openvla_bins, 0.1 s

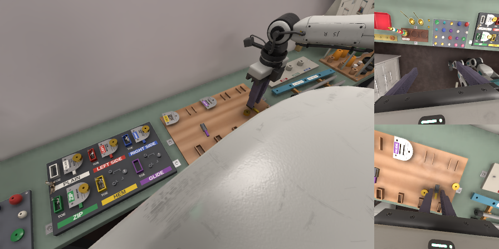R 246 -85 666, 0 62 79, 81 -47 37, 24. L -505 239 72, 0 61 79, 74 -53 41, 128. Base. Head -42 52. Camera 508, 0 -61 -79

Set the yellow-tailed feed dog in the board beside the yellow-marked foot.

128 131 132 128 128 128 48 128 128 128 128 128 128 255 128 128 128 128 128
